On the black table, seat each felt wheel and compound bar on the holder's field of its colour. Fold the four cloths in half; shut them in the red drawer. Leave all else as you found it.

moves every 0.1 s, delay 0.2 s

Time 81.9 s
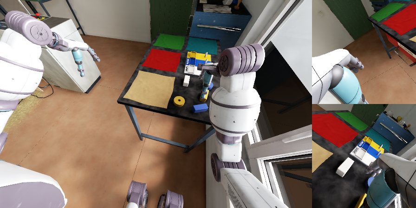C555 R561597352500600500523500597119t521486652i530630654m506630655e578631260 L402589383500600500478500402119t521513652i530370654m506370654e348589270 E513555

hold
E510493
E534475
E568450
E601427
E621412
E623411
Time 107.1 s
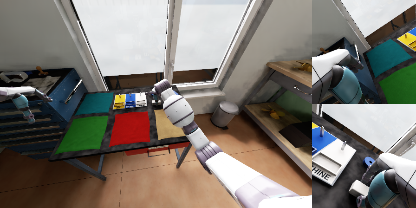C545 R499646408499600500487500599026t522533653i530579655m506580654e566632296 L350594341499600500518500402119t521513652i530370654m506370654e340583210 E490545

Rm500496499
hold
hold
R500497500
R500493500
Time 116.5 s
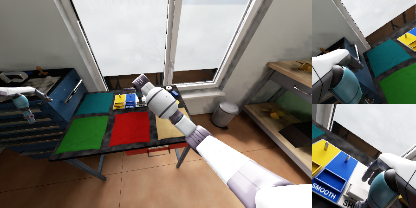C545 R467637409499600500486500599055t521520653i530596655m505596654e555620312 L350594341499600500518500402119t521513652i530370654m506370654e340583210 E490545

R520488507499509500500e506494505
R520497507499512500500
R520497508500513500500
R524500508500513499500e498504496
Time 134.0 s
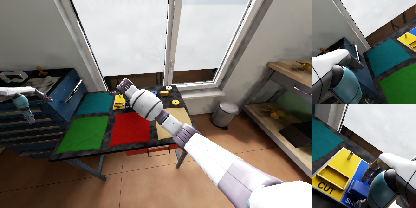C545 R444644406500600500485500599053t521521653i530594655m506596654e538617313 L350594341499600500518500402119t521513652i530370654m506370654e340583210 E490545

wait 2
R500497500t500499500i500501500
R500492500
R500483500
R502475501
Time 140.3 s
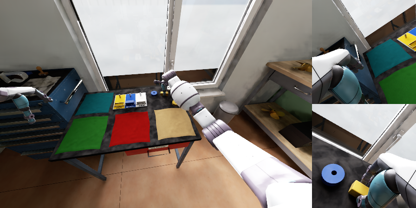C545 R517645438500600500504500600025t522533653i529578655m505578655e576613315 L350594341499600500518500402119t521513652i530370654m506370654e340583210 E490545

R496466499
R489461496
R477469492500499499500
R466482488500498499500e487496507
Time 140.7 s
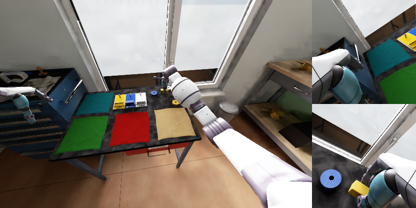C545 R517636438500600500504500600025t522533653i529578655m505578655e576611317 L350594341499600500518500402119t521513652i530370654m506370654e340583210 E490545

R459494485499497499500
R458496485500497499500
R458499485500497499500
R458500484499497499500
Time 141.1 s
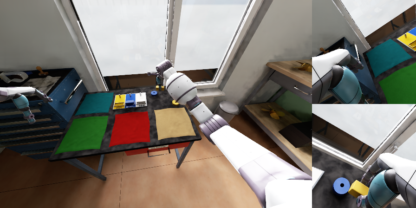C545 R505627434501600500502500600025t522533653i529578655m505578655e571608320 L350594341499600500518500402119t521513652i530370654m506370654e340583210 E490545

R457500484499498499500
R457499484500498499500
R456501484500497499500
R457500485500497499500e476498502
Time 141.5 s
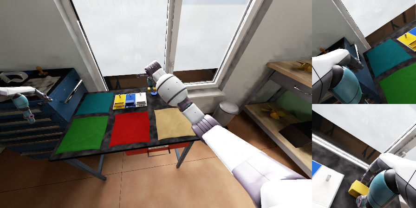C545 R488626427502600500498500600025t522533653i529578655m505578655e561610320 L350594341499600500518500402119t521513652i530370654m506370654e340583210 E490545

R457500485500498499500e476496502
R458500484500498499500
R457500484500497499500
R457499484500497499500
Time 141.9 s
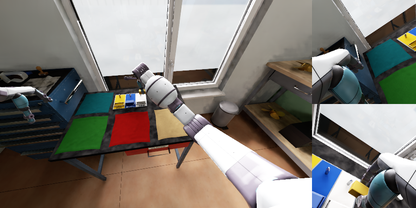C545 R470627421504600500495500600025t522533653i529578655m505578655e551609321 L350594341499600500518500402119t521513652i530370654m506370654e340583210 E490545

R457499484500497499500
R458500484500498499500t500517496m501493497
R458500484500498499500
R457499485500497499500e473491500
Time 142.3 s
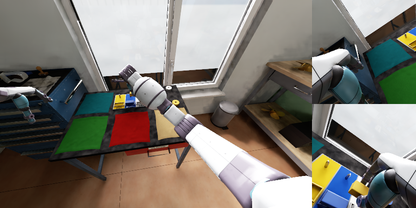C545 R452627414505600500491500600025t522533653i529578655m505578655e539608320 L350594341499600500518500402119t521513652i530370654m506370654e340583210 E490545

R457499485500497499500e480484507
R458501485500497499500e486478512
R463510486500497499500e489479512
R468518488e491481509
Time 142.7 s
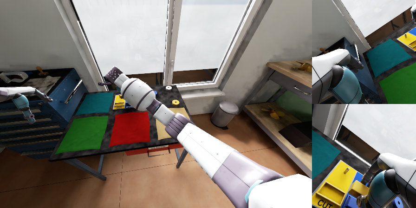C545 R435627408507600500487501599025t522533653i529578655m506578655e528605321 L350594341499600500518500402119t521513652i530370654m506370654e340583210 E490545

R480524492e498488507
R492524497e504493506
R501521500e506500503
R501512501e504502500
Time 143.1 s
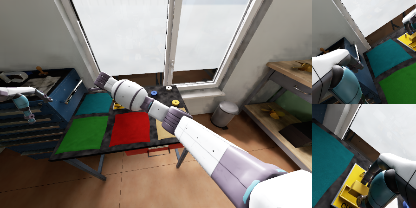C545 R422633403509600501485500599025t522533653i529578655m506578655e524597325 L350594341499600500518500402119t521513652i530370654m506370654e340583210 E490545

R501505500
hold
R500500500
hold
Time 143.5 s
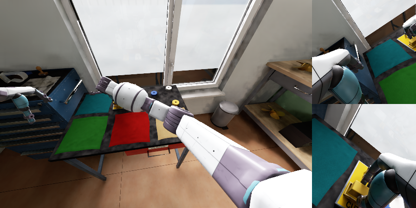C545 R422639403508600500485501599025t522533653i529578655m506578655e525597325 L350594341499600500518500402119t521513652i530370654m506370654e340583210 E490545

hold
R500501500
R500503499
R500504499
R500504499
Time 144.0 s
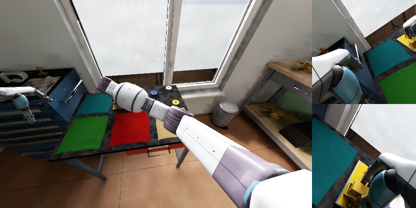C545 R422639403508600501485501599025t522533653i529578655m506578655e525597325 L350594341499600500518500402119t521513652i530370654m506370654e340583210 E490545

R499503500
hold
R499501500
R499500499500500501500
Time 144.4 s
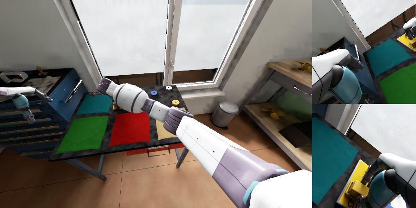C545 R422641403508600501485501599025t522533653i529578655m506578655e525598325 L350594341499600500518500402119t521513652i530370654m506370654e340583210 E490545

R500501499500500503500
R502501500500500504500
R502502500499500504500
R502502501499500504500
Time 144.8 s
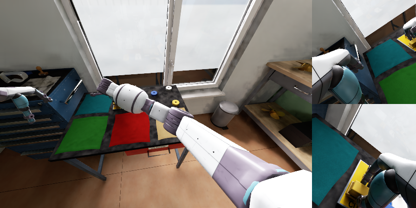C545 R421641402506600501485500599025t521533653i529578655m506578655e526598324 L350594341499600500518500402119t521513652i530370654m506370654e340583210 E490545

R502503501499500504500
R502503500
R501502500
R500502500
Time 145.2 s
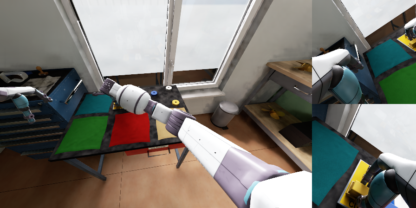C545 R422643403501600499485501599025t521533653i529578655m506578655e529601324 L350594341499600500518500402119t521513652i530370654m506370654e340583210 E490545

hold
hold
R500502499t500509498i500495498m500497499
Rt500501500i500500501m500499500
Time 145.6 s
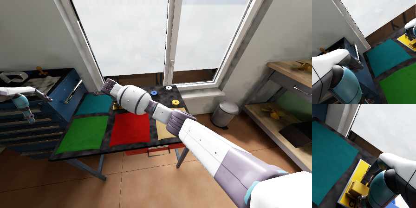C545 R422643403500600499484501599025t521533653i529578655m506578655e529601324 L350594341499600500518500402119t521513652i530370654m506370654e340583210 E490545

Rt500499500i500501500m500501500
R500502500
Rt500499500i500501499m500501500
Rm500502501
Rt500496500i500506500m500507501
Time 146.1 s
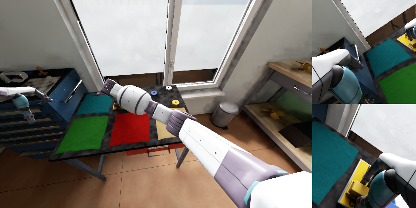C545 R422643403500600500484500599028t522531654i529579655m506578654e529601323 L350594341499600500518500402119t521513652i530370654m506370654e340583210 E490545

Rt500493499i500510500m500512500
Rt500490499i500512500m500518500
Rt500494500i500509500
Rt500498500m500505500
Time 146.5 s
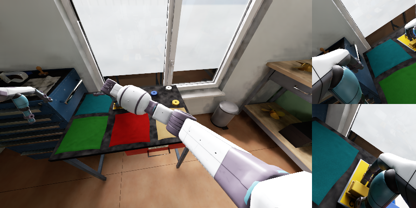C545 R422643403500600499484501599036t521527654i530584655m506583655e529601323 L350594341499600500518500402119t521513652i530370654m506370654e340583210 E490545

Rt500501500m500499500
hold
Rt500501500
Rm500499500
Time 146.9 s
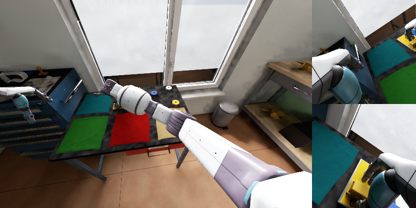C545 R422643403500600499484501599052t521522653i530593655m506595654e529601323 L350594341499600500518500402119t521513652i530370654m506370654e340583210 E490545

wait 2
R500496500
R500492500
R500483500
R502477501t500498500i500502500m500502500
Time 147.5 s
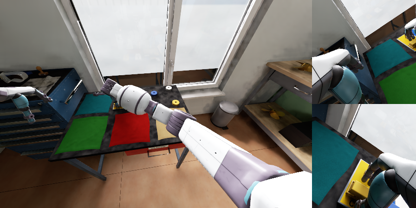C545 R422642403500600499484501599050t521523653i530593655m506593654e529601323 L350594341499600500518500402119t521513652i530370654m506370654e340583210 E490545

R509470505t500495500i500505500m500506500e509488509
R519469510t500491500i500509500m500509500e516488511
R530478517t500489500i500511500m500510500e523492510
R537491520t500489500i500510500m500510500e528498506
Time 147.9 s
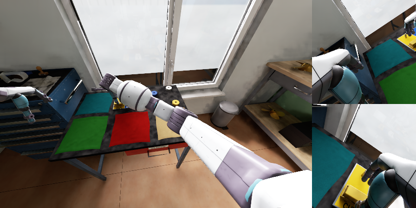C545 R424632404500600500484500599056t521520653i530596655m506597654e530598326 L350594341500600500518500402119t521513652i530370654m506370654e340583210 E490545

R541498522t500493500e531500504
R541498522e531499503
R541500521e530499503
R541500521500501500500e529499502
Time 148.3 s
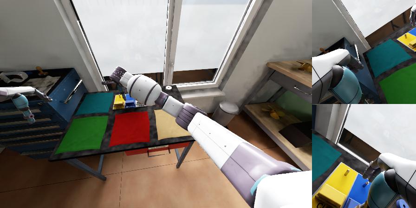C545 R439628412500600499484501599079t521509653i530607655m506608654e541596329 L350594341500600500518501402119t521513652i530370654m506370654e340583210 E490545

R541500521e528499501
R541500522e528498501
R541500521e527497501
R541500521e526497500
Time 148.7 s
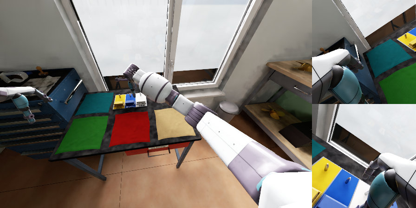C545 R456628421500600499485501599080t521508653i530608655m506608654e553596330 L350594341500600500518501402119t521513652i530370654m506370654e340583210 E490545

R541499522e525496500
R541501521e524496500
R540500521
R540500521501500500500
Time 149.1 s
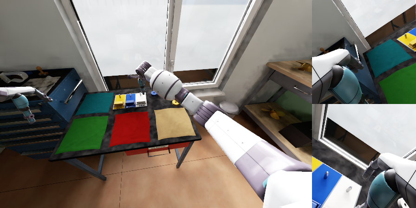C545 R473628430500600499485501599080t521508653i530608655m506608654e563594330 L350594341500600500518500402119t521513652i530370654m506370654e340583210 E490545

R538506520
R535515518
R522522512
R509525505
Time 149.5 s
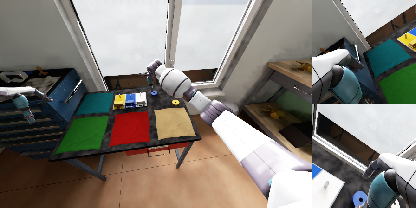C545 R489630438500600500485500599080t521508653i530608655m506608654e572593330 L350594341500600500518500402119t521513652i530370654m506370654e340583210 E490545

R501521500
R499512499
R500505500
hold
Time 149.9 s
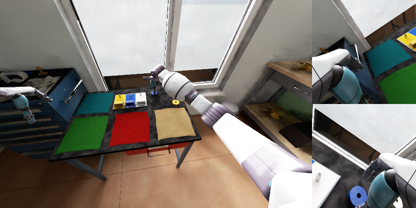C545 R493638440500600500485500599080t521508653i530608655m506608654e574596328 L350594341499600500518500402119t521513652i530370654m506370654e340583210 E490545

hold
hold
R500501500t500502500i500499500m500498500
R500503499t500505500m500499500
R500506499t500508500i500497500m500498500e501499500
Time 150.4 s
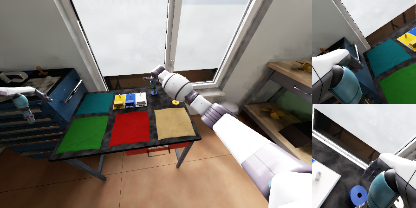C545 R493639440500600500485500599080t521508653i530608655m506608654e573596328 L350594341499600500518500402119t521513652i530370654m506370654e340583210 E490545

R500509500t501500500i500499500
R500511501t500498500
R500515499t500496500
R500513499
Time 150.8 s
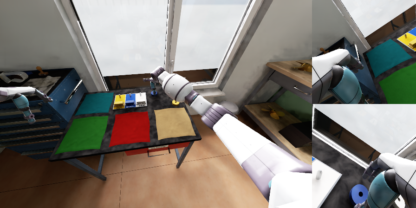C545 R493641440500600500485500599072t521514653i530606655m506607654e574597328 L350594341499600500518500402119t521513652i530370654m506370654e340583210 E490545

R500510500
R500506501
R501505500
hold
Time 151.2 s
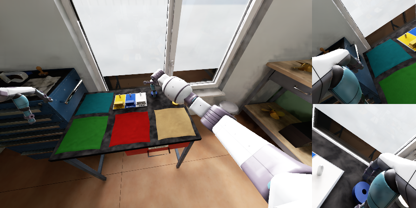C545 R493647440500600500485500599076t521510653i530606655m506606654e573599327 L350594341499600500518500402119t521513652i530370654m506370654e340583210 E490545

hold
hold
Rt500504500i500497500m500496500
Rt500505500i500496500m500495500
Rt500505500i500496500
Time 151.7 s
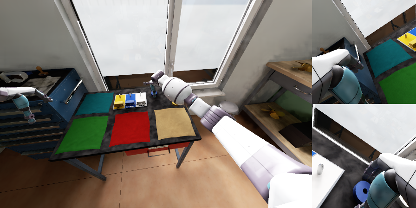C545 R493648440500600500485500599076t521510653i530606655m506607654e573599326 L350594341499600500518500402119t521513652i530370654m506370654e340583210 E490545

Rt500504500i500495500m500495500
Rt500504500m500495500
Rt500504500i500495500m500495500
Ri500495500m500495500
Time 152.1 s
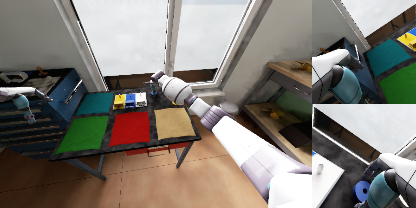C545 R493648440500600500485500599067t522515653i530603655m506602654e573599326 L350594341499600500518500402119t521513652i530370654m506370654e340583210 E490545

Rt500504500i500495500m500495500
Rt500504500i500495500m500495500
Rt500504500i500495500m500495500
Rt500504500i500495500m500495500
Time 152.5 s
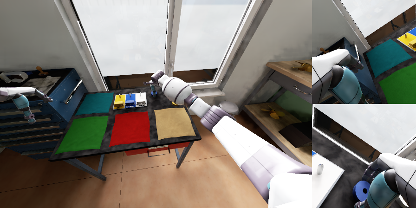C545 R493648440500600500485500599059t522518653i530599655m506596654e573599326 L350594341499600500518500402119t521513652i530370654m506370654e340583210 E490545

Rt500499500i500495500m500499500
Rt500499500i500494500m500501500
Ri500494500m500501500
Ri500494500
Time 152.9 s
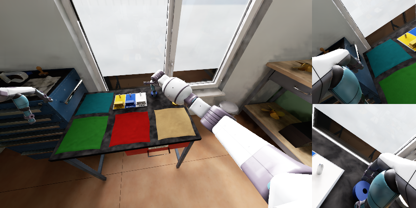C545 R493648440500600500485500599054t522519653i529594655m506592655e573599326 L350594341499600500518500402119t521513652i530370654m506370654e340583210 E490545

Rt500501500i500498500m500499500
Rt500508499i500495499m500497499
Rt501515498i500491498m500495499
Rt501518497i500487497m500495498
Rt501516498m500495499
Rt501517498i500487498m500494499
hold
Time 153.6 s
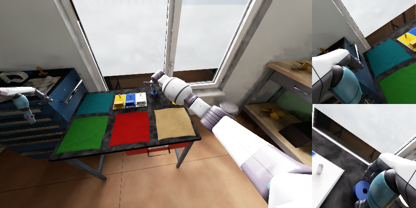C545 R493648440500600500485500599050t522521653i530592655m506591654e573599326 L350594341499600500518500402119t521513652i530370654m506370654e340583210 E490545

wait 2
R500497500
R500492500
R500483501
R499474500
R495464500
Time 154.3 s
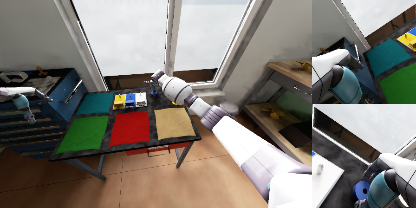C545 R493647440500600500485500599049t522521653i530592655m505590654e573599326 L350594341499600500518500402119t521513652i530370654m506370654e340583210 E490545

R490460498e498484510
R476468495e489486510
R464481492
R455494490
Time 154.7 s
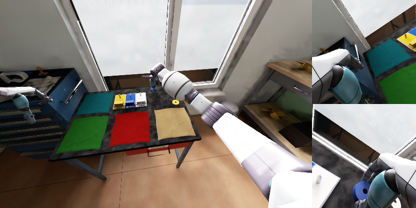C545 R491633440500600500485500599049t522521653i530591655m505590654e573594329 L350594341499600500518500402119t521513652i530370654m506370654e340583210 E490545

R453498490
R453501490
R454501489
R454500489e468496503
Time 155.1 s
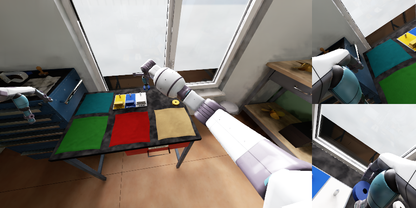C545 R475628436500600500485500599049t522521653i530591655m505590654e563592331 L350594341499600500518500402119t521513652i530370654m506370654e340583210 E490545

R454500489e467494503
R454501490500500500500e465494501
R455503490e465496499
R465509492
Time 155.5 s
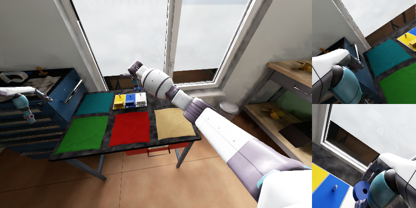C545 R456628432500600500485500599049t522521653i530591655m505590654e549591332 L350594341499600500518500402119t521513652i530370654m506370654e340583210 E490545

R477513495
R490513498
R498510499
R500506500
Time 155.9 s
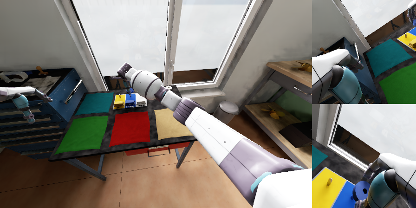C545 R442631428500600499485501599049t522521653i530591655m505590654e537590332 L350594341499600500518500402119t521513652i530370654m506370654e340583210 E490545

R500502500
hold
hold
R500501500
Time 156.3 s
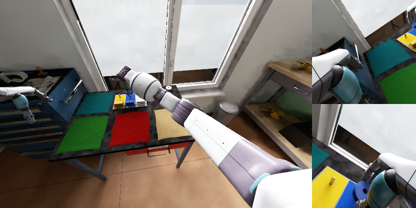C545 R441634428500600500485500599049t522521653i530591655m505590654e536591331 L350594341499600500518500402119t521513652i530370654m506370654e340583210 E490545

R500503500
R500504500
R500505500
R500505500
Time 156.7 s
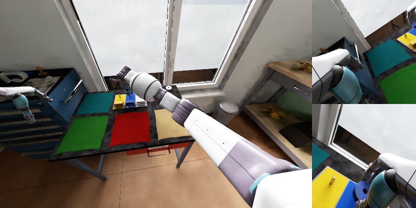C545 R441635428500600500485500599049t522521653i530591655m505590654e536591331 L350594341499600500518500402119t521513652i530370654m506370654e340583210 E490545

R500506499
R500505500
R500505500
R500505500
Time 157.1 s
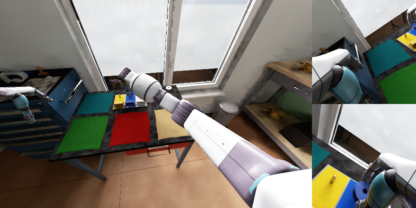C545 R441637428500600500485500599049t522521653i530591655m505590654e536592330 L350594341499600500518500402119t521513652i530370654m506370654e340583210 E490545

R500506500
R500505500
R500505500
R500505500
